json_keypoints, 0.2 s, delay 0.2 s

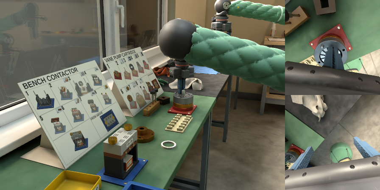R 756 -248 281, 0 1 -100, -32 -95 0, 110. L 756 134 89, 0 0 -100, -45 -89 0, 3. Camera 51 1209 474, 63 -71 -30, -75 -66 -1
{"right": {"points": [756.4, -249.2, 400.5, 777.1, -187.0, 280.8, 735.0, -309.9, 280.2]}, "left": {"points": [755.8, 133.8, 209.2, 750.9, 123.7, 89.2, 761.1, 144.0, 89.2]}}

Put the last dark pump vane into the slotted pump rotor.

{"right": {"points": [756.5, -249.1, 400.4, 777.1, -186.9, 280.7, 735.1, -309.9, 280.2]}, "left": {"points": [755.5, 133.8, 208.7, 748.1, 118.8, 88.7, 763.3, 149.0, 88.7]}}
